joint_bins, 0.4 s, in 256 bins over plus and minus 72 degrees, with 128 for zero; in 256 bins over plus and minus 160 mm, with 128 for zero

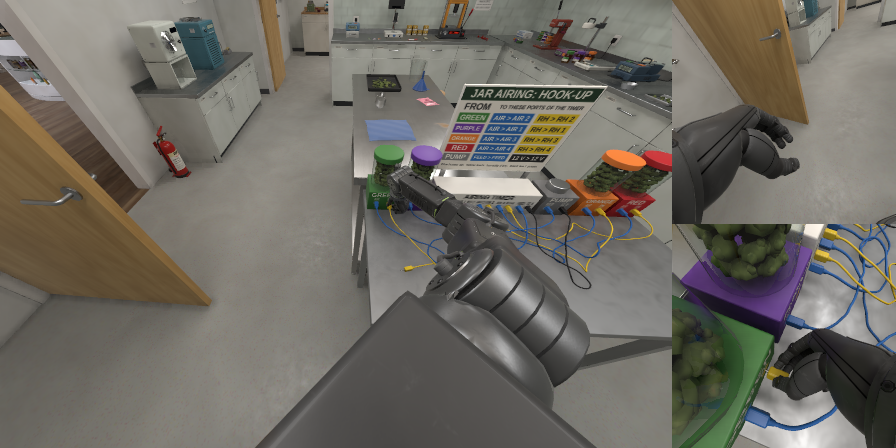R joints 16 59 -14 59 45 -68 136, 447 -651 46, 60 2 -80, -65 -58 -50, 7, tips 11 30 103, 19 49 105, 5 50 104, -8 36 47, -18 35 42. L joints 30 109 -78 122 -36 1 148, 334 402 140, 4 -37 -93, -100 -8 0, 21, tips 12 -22 105, 20 -56 106, 5 -56 105, -8 -34 56, -18 -33 50. Torso joints 842. Base. Head -42 48. Camera 108 -51 660, 50 -45 -74, -67 -74 0

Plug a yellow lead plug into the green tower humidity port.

138 126 125 117 129 124 118 0 128 128 128 128 128 128 128 128 128 128 128 128 128 128 128 128 128 128 128 128 128 128 67 128 128 128 128 128 128 128 128 128 128 128 128 128 128 128 128 128 128 128 128 128
